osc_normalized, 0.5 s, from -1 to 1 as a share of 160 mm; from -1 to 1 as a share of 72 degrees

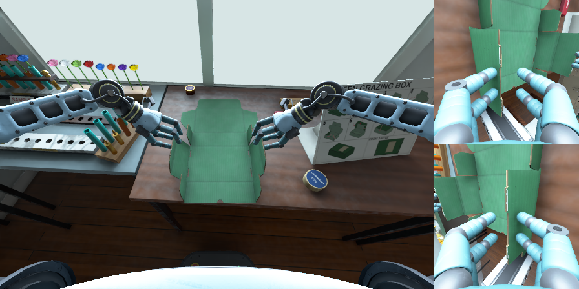R 477 -145 158, 0 58 -81, -1 -81 -58, 30, tips 19 -23 131, 19 23 131, -19 22 131, -19 -23 131. L 480 145 160, 0 -58 -81, -1 -81 58, 28, tips 19 23 131, 19 -22 131, -19 -22 131, -19 23 131. Base. Head 0 54. Camera 128 0 615, 59 0 -81, 0 -100 0

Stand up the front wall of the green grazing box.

[-0.034, -0.134, 0.169, -0.060, -0.031, -0.012, 0.45, 0.000, 0.000, 0.000, 0.000, 0.009, 0.000, 0.000, 0.006, -0.005, 0.000, 0.000, 0.000, -0.010, 0.136, 0.189, 0.057, -0.019, 0.008, 0.47, 0.000, 0.000, 0.000, 0.000, -0.007, -0.002, 0.000, -0.006, -0.001, 0.000, 0.000, 0.000, 0.000, 0.000, 0.000, 0.000, 0.000]
